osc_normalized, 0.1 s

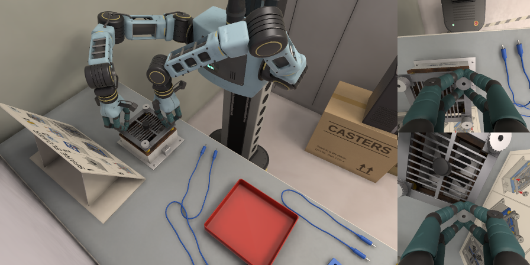R 516 -150 112, 0 0 -100, 92 39 0, 0, tips 19 -6 131, 19 6 131, -19 6 131, -19 -6 131. L 394 -28 112, 0 0 -100, 7 100 0, 0, tips 19 5 131, 19 -7 131, -19 -6 131, -19 7 131. Base. Camera 789 454 806, -47 -41 -78, -63 78 -3

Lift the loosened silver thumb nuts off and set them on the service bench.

[0.002, 0.002, 0.017, 0.001, 0.001, 0.005, 1.00, 0.000, 0.000, 0.000, 0.000, 0.000, 0.000, 0.000, 0.000, 0.000, 0.000, 0.000, 0.000, 0.001, -0.001, 0.020, 0.000, 0.001, 0.007, 1.00, 0.000, 0.000, 0.000, 0.000, 0.000, 0.000, 0.000, 0.000, 0.000, 0.000, 0.000, 0.000, 0.000, 0.000, 0.000]
